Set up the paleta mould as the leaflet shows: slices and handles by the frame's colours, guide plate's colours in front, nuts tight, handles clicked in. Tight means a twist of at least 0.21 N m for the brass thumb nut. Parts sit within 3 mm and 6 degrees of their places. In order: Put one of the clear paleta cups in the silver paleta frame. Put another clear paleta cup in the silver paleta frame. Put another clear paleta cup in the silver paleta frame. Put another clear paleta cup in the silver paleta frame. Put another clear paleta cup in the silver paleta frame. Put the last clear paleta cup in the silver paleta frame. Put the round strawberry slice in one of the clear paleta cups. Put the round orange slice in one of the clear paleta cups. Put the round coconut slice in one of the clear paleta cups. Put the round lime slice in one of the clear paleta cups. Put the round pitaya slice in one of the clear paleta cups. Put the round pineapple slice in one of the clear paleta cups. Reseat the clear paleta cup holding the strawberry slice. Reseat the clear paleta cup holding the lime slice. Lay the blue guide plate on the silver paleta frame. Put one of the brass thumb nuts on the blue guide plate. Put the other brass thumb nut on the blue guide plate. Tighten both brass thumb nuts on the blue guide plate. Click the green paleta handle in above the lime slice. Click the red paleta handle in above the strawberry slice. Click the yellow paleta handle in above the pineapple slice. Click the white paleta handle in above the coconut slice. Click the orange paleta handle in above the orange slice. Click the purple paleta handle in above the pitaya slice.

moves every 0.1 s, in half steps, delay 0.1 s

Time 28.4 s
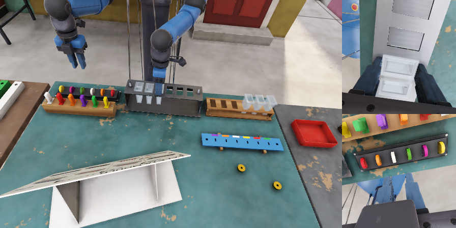C552 R417630410500600500400500506023e434586487 L501647401500600500493500400068e536585473

hold
hold
hold
L502486500
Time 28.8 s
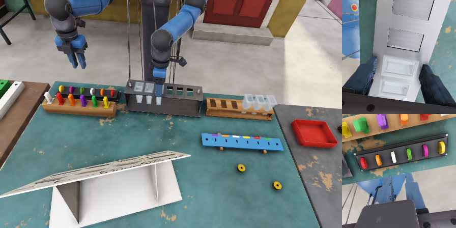C552 R417630410500600500400500506023e434586487 L501648401500600500493500400072e536585473

L506474501
L524476500
L544484498
L570492495
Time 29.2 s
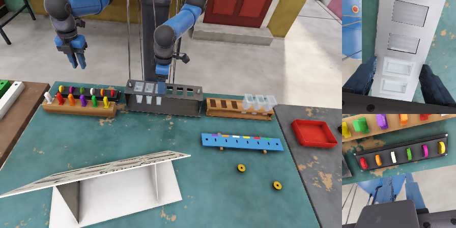C552 R417630410500600500400500506023e434586487 L504643401500600500493500400072e537586474

L593498495
L602502493
L604502493500498498500
L607500494
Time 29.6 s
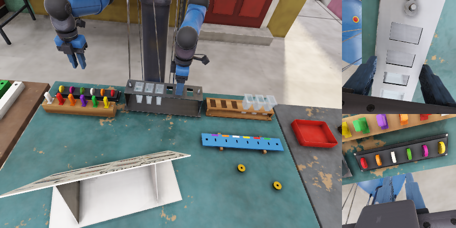C552 R417630410500600500400500506023e434586487 L525643400499600500493500400072e540586478

L607500494
L604502493
L606502492
L606502492500498498500
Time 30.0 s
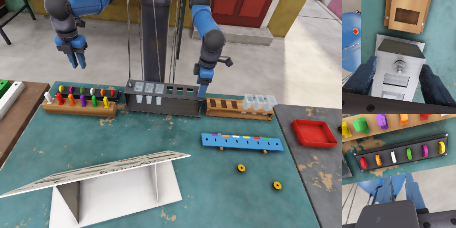C552 R417630410500600500400500506023e434586487 L551643399500600500494500400072e543586478

L606502492
L606500492
L606500492
L606500492
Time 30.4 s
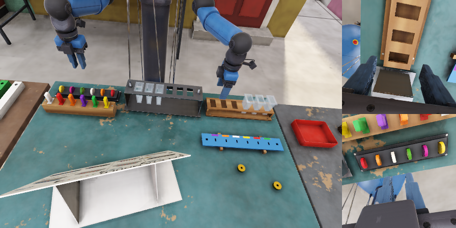C552 R417630410500600500400500506023e434586487 L572643398500600500495500400072e546586474

L606502492
L602502493500498500500
L596500492
L572498495
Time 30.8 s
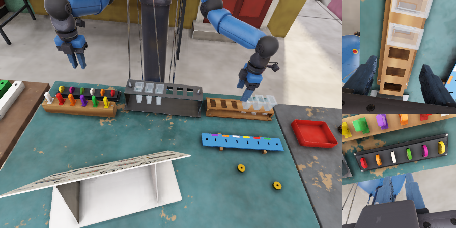C552 R417630410500600500400500506023e434586487 L597644396499600500496500400072e556583464

L544498496
L520498498
hold
hold
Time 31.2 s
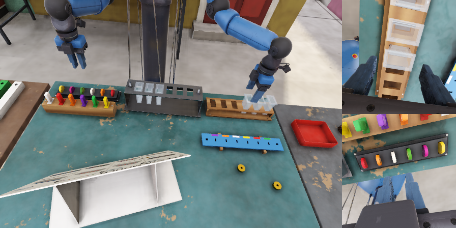C552 R417630410500600500400500506023e434586487 L604644396499600500496500400072e559582462

hold
L500514500
L500526500
L500530500
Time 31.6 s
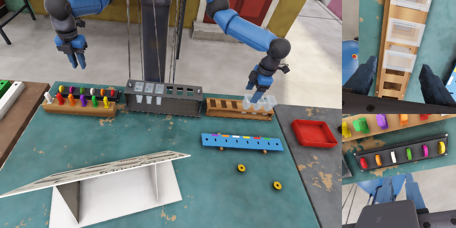C552 R417630410500600500400500506023e434586487 L603647396500600500496500400072e559582462

L500528500
L500516500
L500504500500500498500
hold
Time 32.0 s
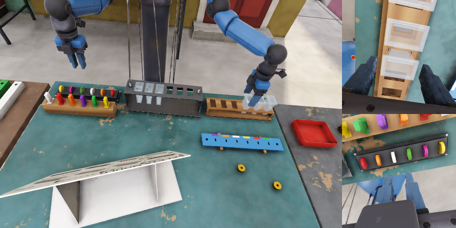C552 R417630410500600500400500506023e434586487 L604651396500600500496500400072e559582461

L500498500500500500479
hold
L500500500
hold
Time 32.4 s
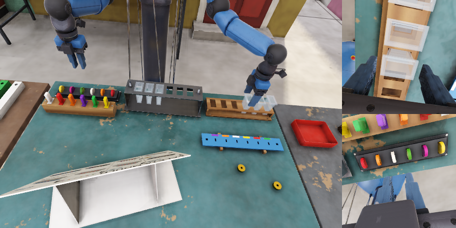C552 R417630410500600500400500506023e434586487 L603651396500600500496500400072e559582461

hold
hold
hold
hold
L500486500
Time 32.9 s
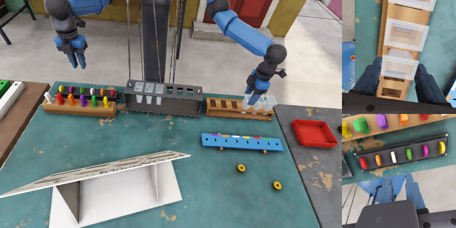C552 R417630410500600500400500506023e434586487 L603651396500600500496500400055e559582461

L500468500
L498442500
L496420501
L484416499
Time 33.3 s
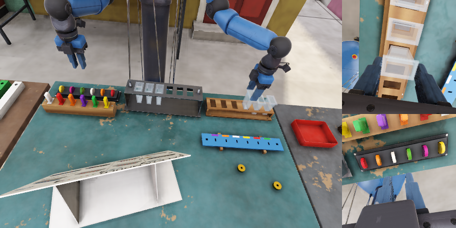C552 R417630410500600500400500506023e434586487 L603639396500600499496499400055e558582462

L469424496
L448442493
L427462491
L410482488
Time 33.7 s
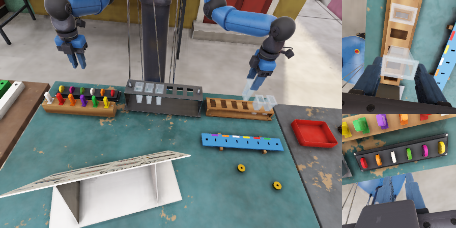C552 R417630410500600500400500506023e434586487 L594626394501600500496500400055e556582463

L402494486500502502500
L400498486
L398500488500502500500
L400500486500502500500
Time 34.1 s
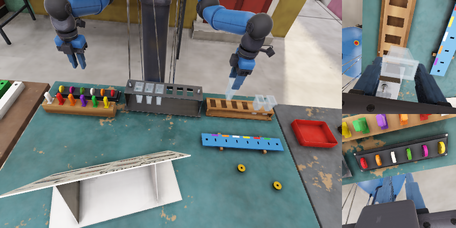C552 R417630410500600500400500506023e434586487 L573625391501600500495500400055e549584465

L400502486
L400500488
L399500490500502502500
L398500501
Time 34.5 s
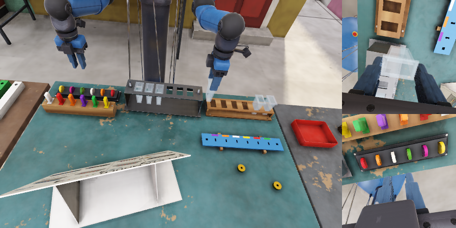C552 R417630410500600500400500506023e434586487 L550625388501600500494500400055e544584466

L401500514
L404500530
L410500541
L415500544
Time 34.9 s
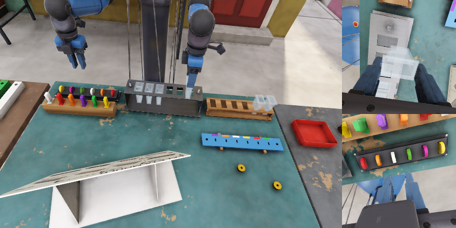C552 R417630410500600500400500506023e434586487 L526625394501600500493500400055e539585470

L422500541
L442500529
L464500517
L483500507
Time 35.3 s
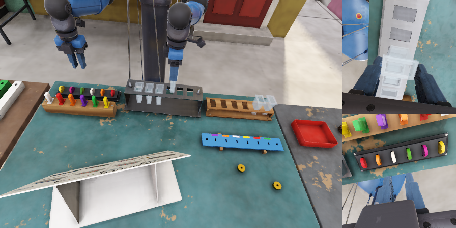C552 R417630411500600500400500506023e434586487 L513625400501600500493500400055e538586473

hold
hold
hold
L500514502
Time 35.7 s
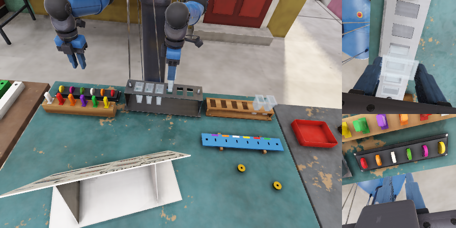C552 R417630410500600500400500506023e434586487 L512625401500600500493500400055e538586474

L500532500
L500548500
L500560500
L500566500498500500500
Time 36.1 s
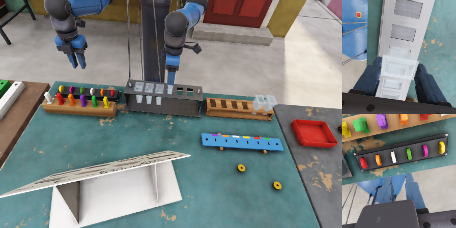C552 R417630410500600500400500506023e434586487 L512633401500600501493501400055e538586475

L500562500
L500550500
L500536500500500500517
L500520500
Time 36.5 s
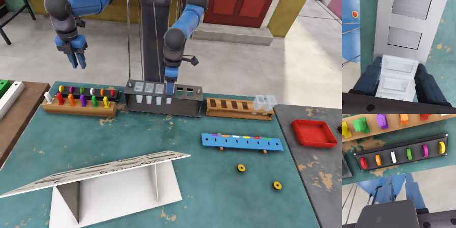C552 R417630410500600500400500506023e434586487 L512647401500600500493500400055e539586476

hold
L502500500
hold
hold
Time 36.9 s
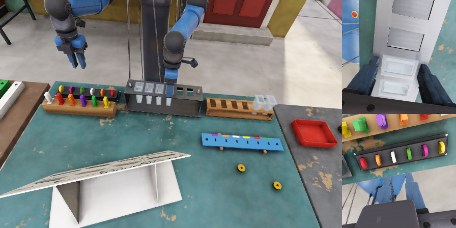C552 R417630411500600500400500506023e434586487 L512648401500600500493500400072e539586476

hold
hold
L502486500
L506474501
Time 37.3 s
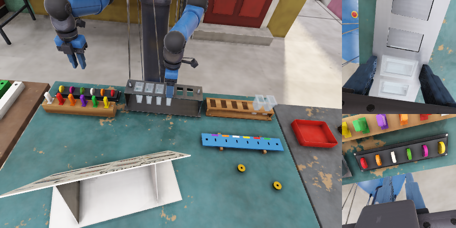C552 R417630410500600500400500506023e434587487 L512647401500600500493500400072e539586476

L524476500
L546484497
L573492497
L595498495
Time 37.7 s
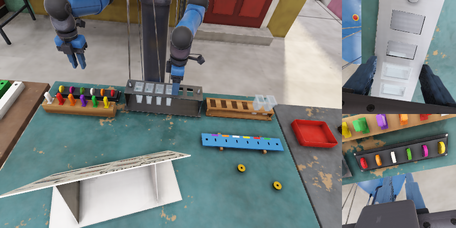C552 R417630410500600500400500506023e434586487 L522643400500600500493500400072e540586478

L605502495
L607502494
L606500492500498498500
L606500492
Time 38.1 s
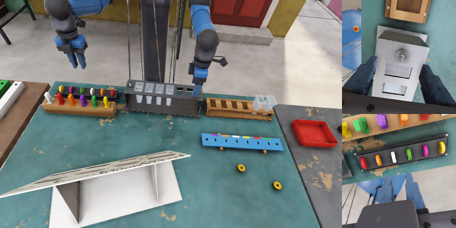C552 R417630410500600500400500506023e434586487 L543643399499600500494500400072e542586479

L607502494
L609502494
L608500492
L608500492500498498500
